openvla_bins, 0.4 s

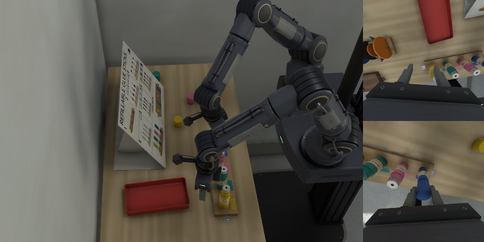R 133 45 1660, 22 54 81, -41 -70 58, 35. L 72 212 1451, -1 64 77, 21 -75 63, 55. Base. Camera 1430, 1 -64 -77

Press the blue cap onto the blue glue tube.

129 138 141 128 128 128 0 128 128 128 128 128 128 127 128 128 128
